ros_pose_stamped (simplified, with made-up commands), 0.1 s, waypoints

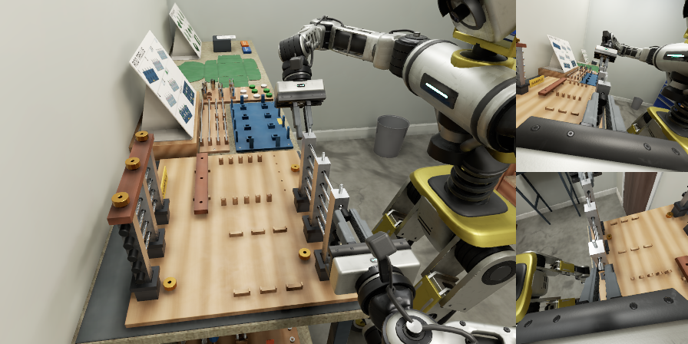R 351 -80 1053, -1 71 -71, 100 0 -1, 12. L 350 206 1051, 1 -100 -1, -100 -1 0, 14. Base. Camera 538 584 1419, -10 -82 -57, -99 12 -1
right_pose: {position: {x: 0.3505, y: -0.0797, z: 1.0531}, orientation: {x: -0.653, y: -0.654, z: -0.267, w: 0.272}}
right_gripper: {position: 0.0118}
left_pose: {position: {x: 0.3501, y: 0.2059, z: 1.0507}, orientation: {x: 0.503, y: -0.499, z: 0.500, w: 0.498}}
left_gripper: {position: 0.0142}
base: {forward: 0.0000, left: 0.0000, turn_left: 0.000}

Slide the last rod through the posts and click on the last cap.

right_pose: {position: {x: 0.3507, y: -0.0747, z: 1.0531}, orientation: {x: -0.652, y: -0.655, z: -0.269, w: 0.272}}
right_gripper: {position: 0.0000}
left_pose: {position: {x: 0.3498, y: 0.2013, z: 1.0505}, orientation: {x: 0.506, y: -0.503, z: 0.496, w: 0.494}}
left_gripper: {position: 0.0001}
